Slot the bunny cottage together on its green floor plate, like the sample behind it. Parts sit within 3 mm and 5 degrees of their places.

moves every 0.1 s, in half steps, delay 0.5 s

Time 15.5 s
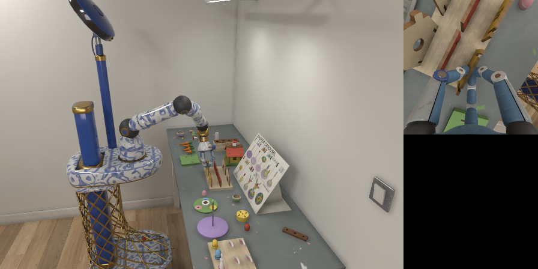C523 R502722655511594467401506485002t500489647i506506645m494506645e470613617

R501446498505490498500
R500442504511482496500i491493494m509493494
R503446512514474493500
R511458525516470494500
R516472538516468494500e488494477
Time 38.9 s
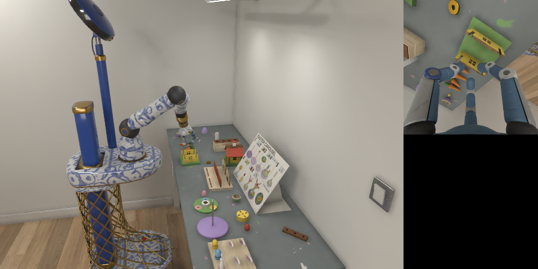C523 R473706702517596521403519488030t500477647i520511646m480511647e463601620

R498494510509536509500
R496494509508534508500
R497496512508534508500
R498496510508532508500
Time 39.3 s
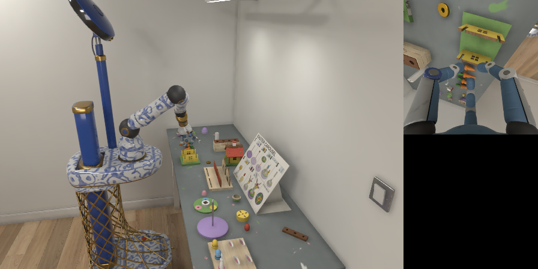C523 R472705704517596523402513515030t500477647i520511646m480511647e463600621

R498496505506524507500
R498496504505516504500
hold
hold
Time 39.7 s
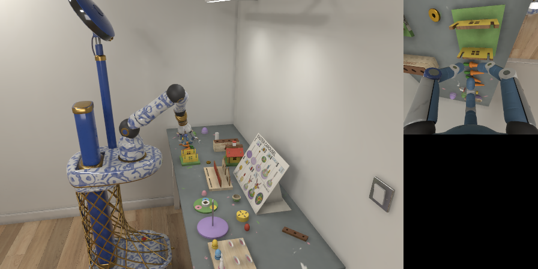C523 R471704706517595525409506541030t500477647i520511646m480511647e462599623

hold
B501498500
R500500500 B505492500
B511483500
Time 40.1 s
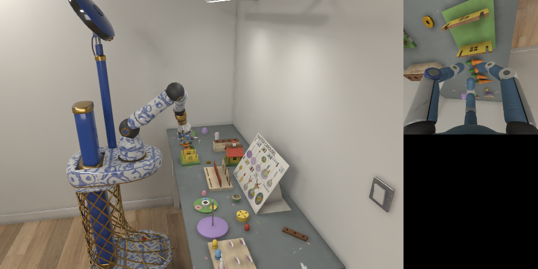C523 R471703708517595526418500557030t500477647i520511646m480511647e461597625

B517474500
B522466500
B526459500
B530453500
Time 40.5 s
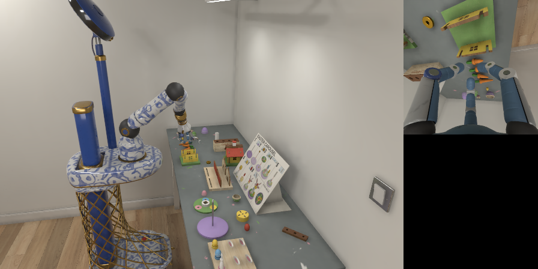C523 R471703708518595526418499557030t500477647i520511646m480511647e461597624

B533448500
B535444501
B537443501
B537442500
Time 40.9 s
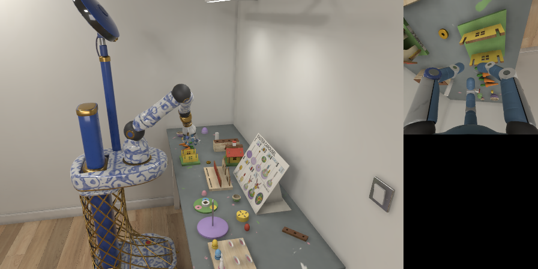C523 R481703698518595526418500557030t500477647i520511646m480511647e470597616

B536443500
B535445500
B533449500
B529454500
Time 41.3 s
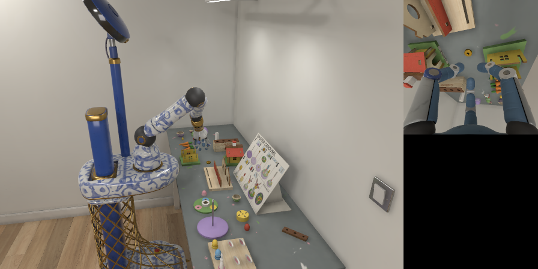C523 R500703678517595526418499557030t500477647i520511646m480511647e487597597

B525461501
B521468500
B515477500
B509485500
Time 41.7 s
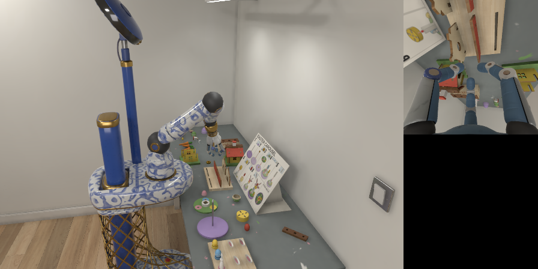C523 R520703657517595526418499557030t500477647i520511646m480511647e508597576

hold
hold
hold
hold
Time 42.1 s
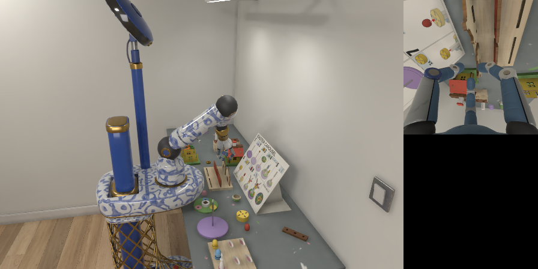C523 R533703644517595526418499557030t500477647i520511646m480511647e522597562

hold
hold
hold
R500500500501506503500
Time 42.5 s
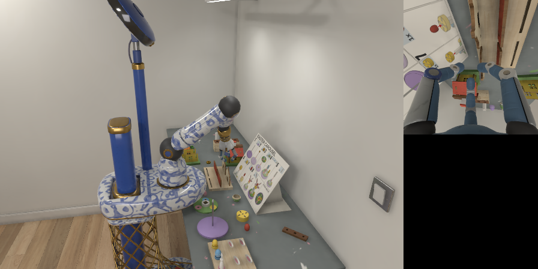C523 R534703642517595526418499557030t500477647i520511646m480511647e525597558

R499500502500512504500
R498498505501520507500
R499498508502528510500
R499498508501532512500
R499500508501534513500
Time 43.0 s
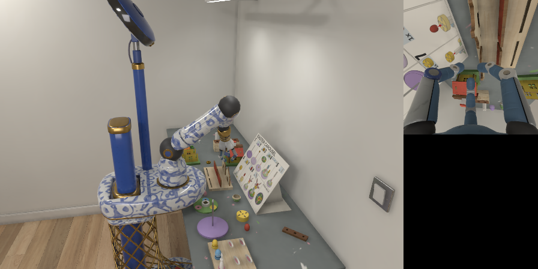C523 R534703642517595526418499557030t500477647i520511646m480511647e525597558

R498500510502534514500
R498498510502536514500e505506509
R499498508501536513500e505506509
R499498508501534512500e503504508
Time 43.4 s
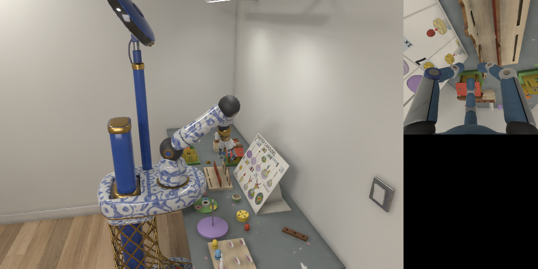C523 R534703643516596525427495568030t500477647i520511646m480511647e525597560

R499500508503534512500e502502510
R499500508502534514500e502502510
R499500508502536514500e502502510
R499498508501536513500e501502507
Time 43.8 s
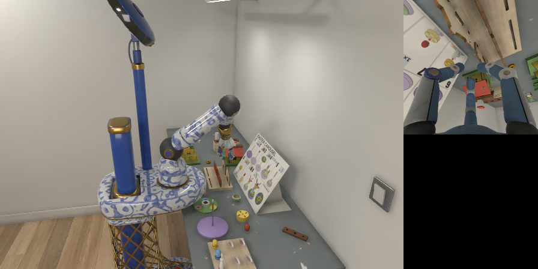C523 R533703645512597522448488585030t500477647i520511646m480511647e525598563

R499498508501534513500e501502507
R497500507503534512500e501502507
R499500508503536512500
R499498508502534514500
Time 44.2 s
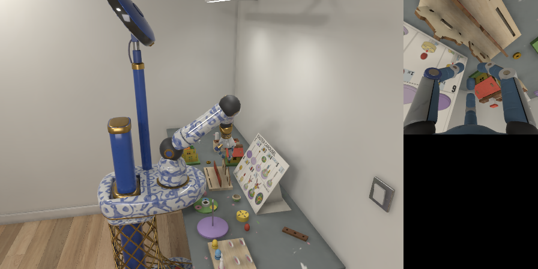C523 R533703647509597520473483595030t500477647i520511646m480511647e526598565

R499498508501534513500
R499500508501534512500
R498500510503534512500
R499498508502534514500
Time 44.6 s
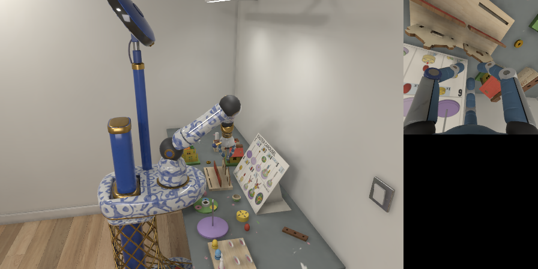C523 R533703648505598520500480598030t500477647i520511646m480511647e526598566

R499498508502536514500e502504501
R499498508501536512500e502502501
R497500507501534512500e499500502
R497500507502534514500e498498504
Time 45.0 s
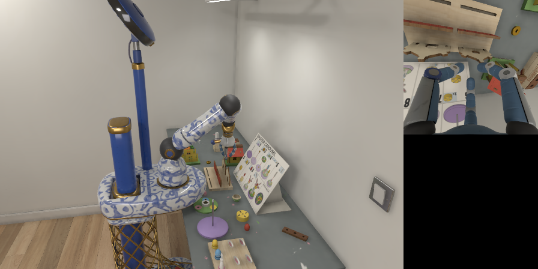C523 R532702650501598520527480594030t500477647i520511646m480511647e526598568

R499500508502534514500e498498504
R499498506503534512500e498498504
R499498508503536512500
R499498508501536513500
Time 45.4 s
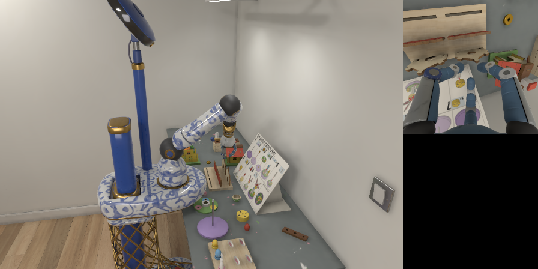C523 R532702652497597522553483583030t500477647i520511646m480511647e526599569

R499500508501534513500
R499500508503534512500
R497498507503534512500
R498498505502534514500
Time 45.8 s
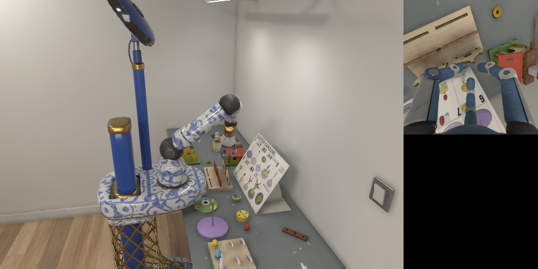C523 R531702654493597525574488567030t500477647i520511646m480511647e526598570

R499500506501534513500
R499500506501530512500
R498502505501522507500
R498502504502514505500e501502498
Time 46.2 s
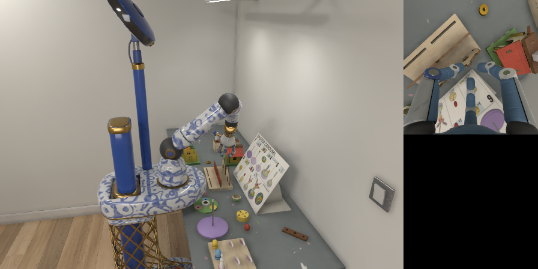C523 R531702656491595528589495545030t500477647i520511646m480511647e525597571

R499500502501508503500
hold
hold
hold
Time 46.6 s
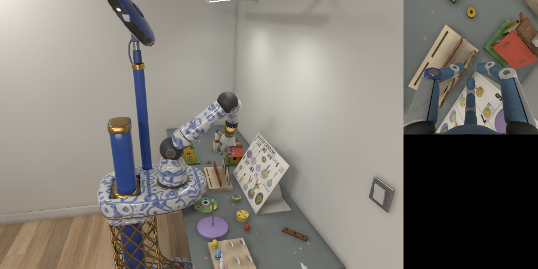C523 R530702657489594532598504522030t500477647i520511646m480511647e524596572

hold
hold
hold
R501508498
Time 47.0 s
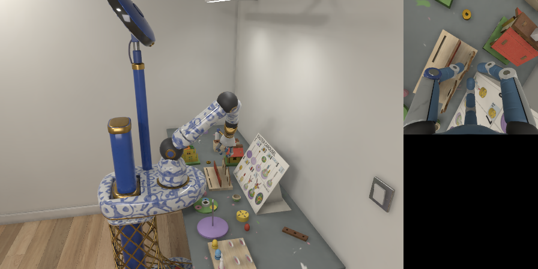C523 R530702658490594533599506514030t500477647i520511646m480511647e524596572

R502518496500498500500
R501528498
R501536498
R500542500
R501540498
R500532500
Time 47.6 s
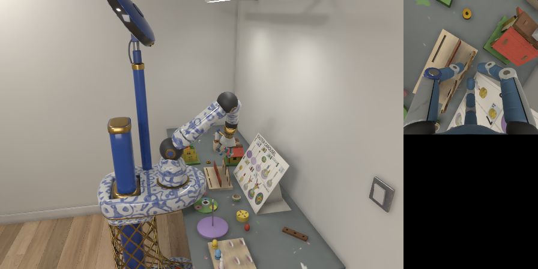C523 R530704657489594533599506515030t500477647i520511646m480511647e524596572

R500522500
hold
R500502500
hold
